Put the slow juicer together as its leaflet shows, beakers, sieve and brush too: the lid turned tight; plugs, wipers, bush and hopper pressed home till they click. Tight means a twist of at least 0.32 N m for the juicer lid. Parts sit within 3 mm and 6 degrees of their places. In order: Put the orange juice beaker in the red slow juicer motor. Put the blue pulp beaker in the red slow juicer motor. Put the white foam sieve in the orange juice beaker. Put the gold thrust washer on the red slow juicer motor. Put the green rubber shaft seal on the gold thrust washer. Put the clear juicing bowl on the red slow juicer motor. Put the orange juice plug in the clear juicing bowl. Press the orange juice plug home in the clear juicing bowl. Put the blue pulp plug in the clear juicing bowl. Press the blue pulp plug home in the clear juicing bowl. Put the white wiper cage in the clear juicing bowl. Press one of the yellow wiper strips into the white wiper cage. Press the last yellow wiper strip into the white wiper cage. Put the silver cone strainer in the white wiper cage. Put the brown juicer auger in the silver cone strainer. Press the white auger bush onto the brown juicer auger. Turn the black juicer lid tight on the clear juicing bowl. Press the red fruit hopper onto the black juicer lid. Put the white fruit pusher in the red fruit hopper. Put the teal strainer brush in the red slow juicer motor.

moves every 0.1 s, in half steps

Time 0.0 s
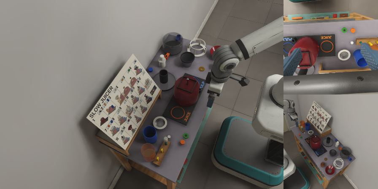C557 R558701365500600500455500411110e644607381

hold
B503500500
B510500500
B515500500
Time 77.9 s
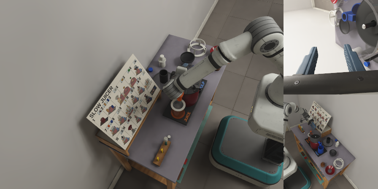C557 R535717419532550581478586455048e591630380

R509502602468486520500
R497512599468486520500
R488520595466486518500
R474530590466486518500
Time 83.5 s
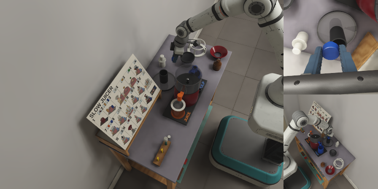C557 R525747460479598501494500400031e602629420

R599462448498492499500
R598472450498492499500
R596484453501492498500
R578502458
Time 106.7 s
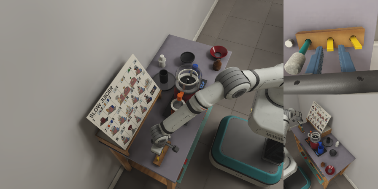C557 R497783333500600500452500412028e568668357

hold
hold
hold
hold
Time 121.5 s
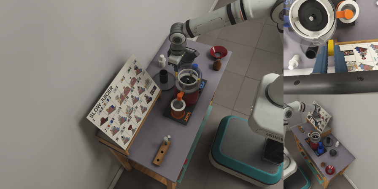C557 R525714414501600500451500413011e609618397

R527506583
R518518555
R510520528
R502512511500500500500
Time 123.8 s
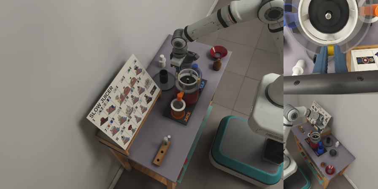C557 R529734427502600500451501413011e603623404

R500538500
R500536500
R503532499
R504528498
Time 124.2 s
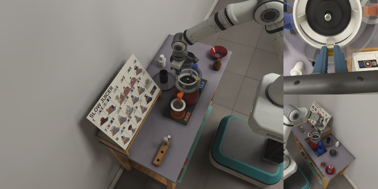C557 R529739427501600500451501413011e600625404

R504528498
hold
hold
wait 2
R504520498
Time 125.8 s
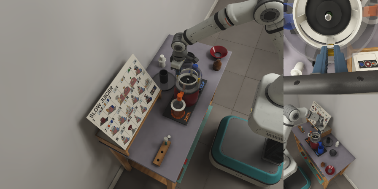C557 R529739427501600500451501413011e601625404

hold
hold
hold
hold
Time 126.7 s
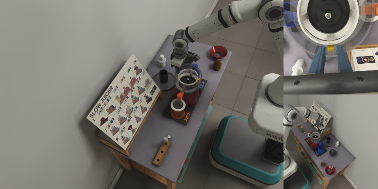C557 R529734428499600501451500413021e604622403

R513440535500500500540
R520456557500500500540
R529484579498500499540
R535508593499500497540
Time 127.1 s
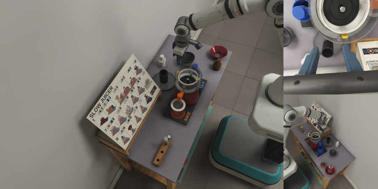C557 R533723438499600500451500413048e609620406

R534532597501500498540
R532544596500500500540
R531554590500500500540
R531558588501500498535
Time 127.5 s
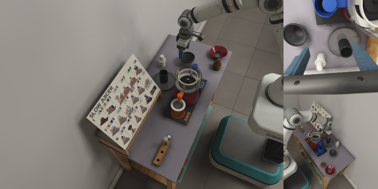C557 R540732458500600500451499413084e608623416

R531564583
R531568580
R529574576500500500500
R525578574
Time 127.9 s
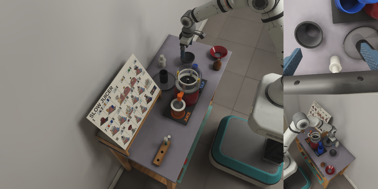C557 R546745474500600500451500413110e605631428

R522582568
R523584563
R518586553
R516584542
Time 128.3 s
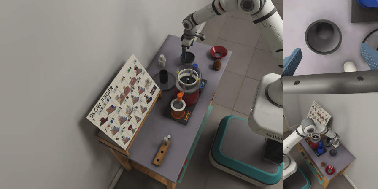C557 R550763487500600499451500413110e601642440

R510570525
R505550511
R501526503
R500508500
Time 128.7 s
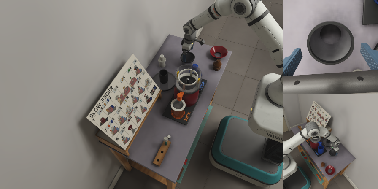C557 R552774491500600500451500413110e598649445

hold
hold
hold
R500512500
R500524500498498499500
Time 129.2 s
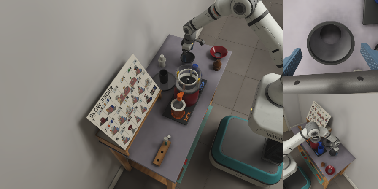C557 R552775491500600500451500413110e598649445

R500532500
R500528500
R501518498
hold
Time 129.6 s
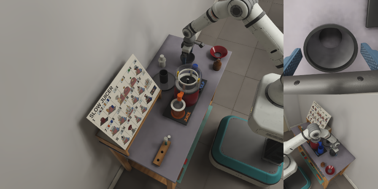C557 R552781491501600499452500412110e596653447

hold
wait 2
R502500501500500500484
hold
hold
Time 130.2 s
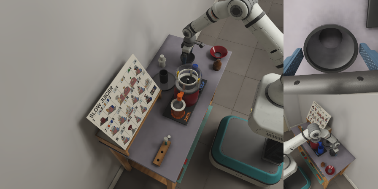C557 R552781491501600499452500412101e596653447

hold
hold
hold
R498488499500500500494
R498468499
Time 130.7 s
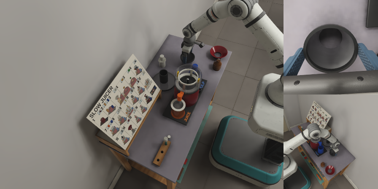C557 R552779491501600499452500412097e597652446

R499438497
R501412496
R499392490
R498384482
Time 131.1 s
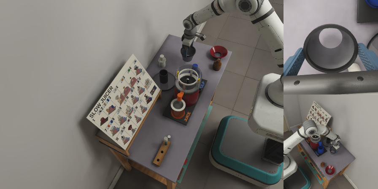C557 R551761489501600499452500412097e601643441

R495384471
R495388461
R493394450
R492398440
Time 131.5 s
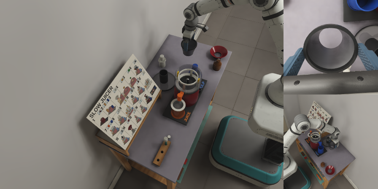C557 R550741482501600500452500412097e608630430

R491404430
R490410421
R488420413
R487428407
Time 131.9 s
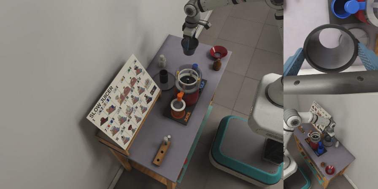C557 R548721464501600500452500412097e615620417

R486438402
R485446396
R484458391
R483468388
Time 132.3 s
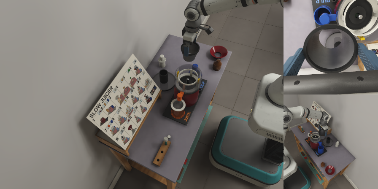C557 R544711443501600500452500412097e620615406

R483484388
R484500391
R488516410
R492528444
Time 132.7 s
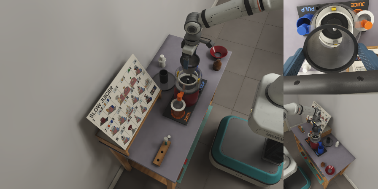C557 R541711423501600500452500412097e622613398

R496528473
R498516492
hold
hold
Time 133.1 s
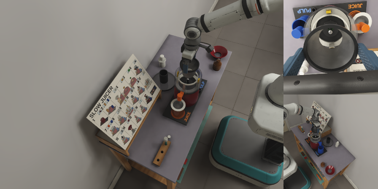C557 R541714420501600499452500412097e621613397

hold
hold
R500500500
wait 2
R500518500
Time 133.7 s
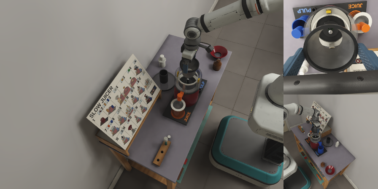C557 R541715421501600499452500412097e620613397

R500540500
R500558500
R500562500
R503564499
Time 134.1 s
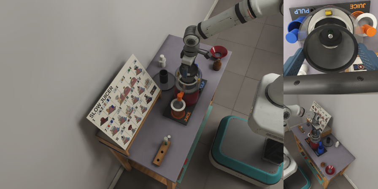C557 R541727421501600499452500412097e616615399

R503564499
R500552500
R500538500
R500522500
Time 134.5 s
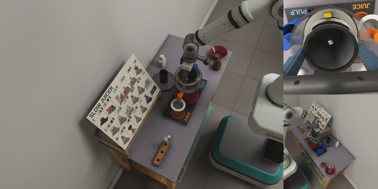C557 R541737421501600499452500412097e610618400

R500514500
R500508500
R501508498
hold
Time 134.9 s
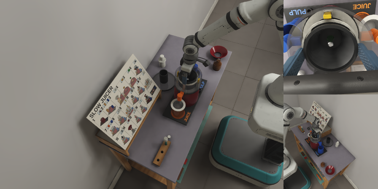C557 R541739421501600499452500412097e609619401

hold
hold
R500502500500500500510
hold
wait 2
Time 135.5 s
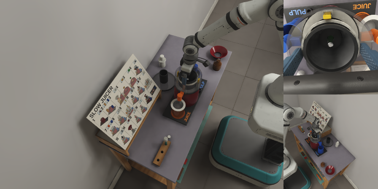C557 R541739420501600499452500412107e609619401

hold
hold
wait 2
R500480500
R502460501
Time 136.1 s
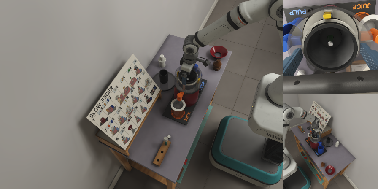C557 R541738420501600499452500412107e609619400

R508440506
R517434514500500500460
R537442534500500500460
R557458555500500500460
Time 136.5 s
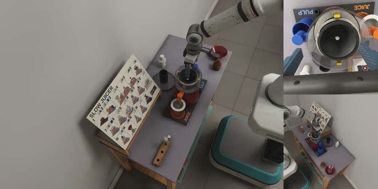C557 R546725425501600499452500412102e618614399

R573486570
R579508576501500498460
R581528577501500498460
R580536575501500498461
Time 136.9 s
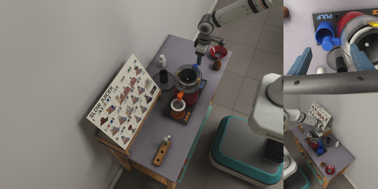C557 R560726439501600499452500412071e626612403

R578544574
R575550571
R573556570
R572560569
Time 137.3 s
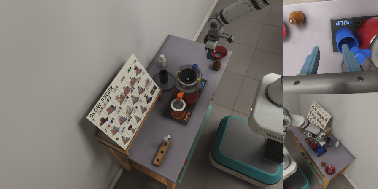C557 R578737455501600499452500412041e628613410

R571562566
R568566564
R565572562
R561576560
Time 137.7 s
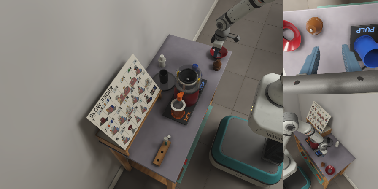C557 R591752468501600499452499412041e627617422

R554580553
R545580544
R530568527
R516550515502500501500
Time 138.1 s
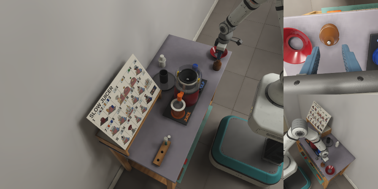C557 R599765475501600499452499412041e624625437

R507526504
R502510501
hold
hold
hold
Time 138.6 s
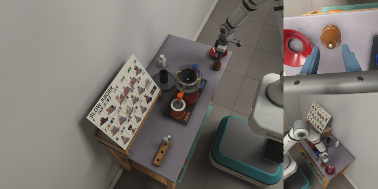C557 R600769476500600500452500412041e623627439

R500510500
R500524500
R500534500
R498536499
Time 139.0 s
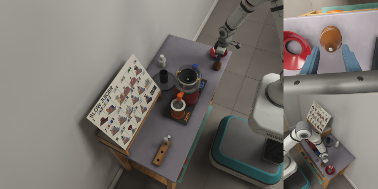C557 R600774476500600500452500412041e622630442

R499534497
R501528498
R502516501
hold
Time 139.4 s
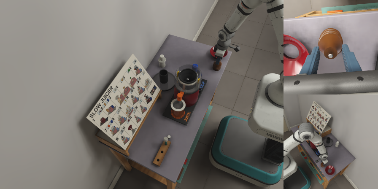C557 R600779476500600500452500412041e620634445

R500500500
hold
hold
R500500500500500500475
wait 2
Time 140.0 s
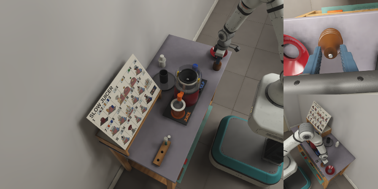C557 R600779476500600500452500412033e620634445

hold
hold
hold
R500488500
R500470500500500500490
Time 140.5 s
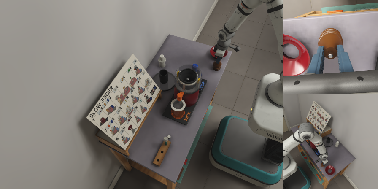C557 R600778476500600500452500412023e620633445

R498444496
R494418491
R486402486
R478396478
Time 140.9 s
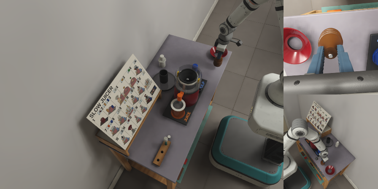C557 R599764475500600500452500412023e625624435

R468396472
R461400465
R454406457
R450412452
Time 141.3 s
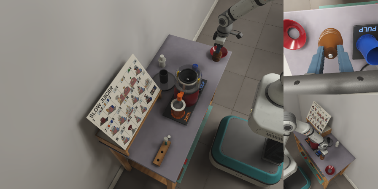C557 R592745469501600500452500412023e630615419

R446416447
R443420445
R438426442
R434430440
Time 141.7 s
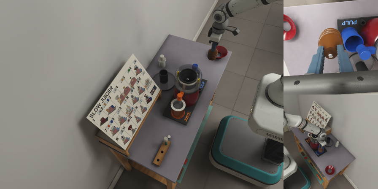C557 R581728458501600500452500412023e634610407

R432436436
R430440435
R429446434
R425452431
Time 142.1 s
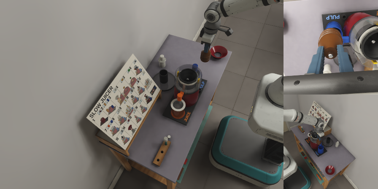C557 R565714443501600500452501412023e634609400

R423460428
R422466426
R423480428
R427500433
